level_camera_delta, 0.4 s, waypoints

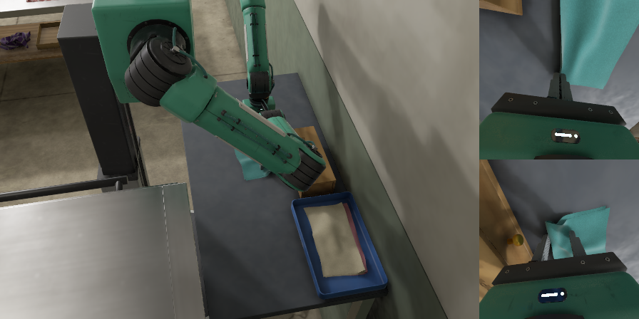R 96 1252 1072, 1 100 1, -98 1 -18, 40. L 64 1247 1256, 1 100 1, -99 1 -16, 2. Base. Camera 2126, 0 75 66, 100 0 0

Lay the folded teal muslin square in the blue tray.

R500488499500500501497 L500500500499500500498 B500500500
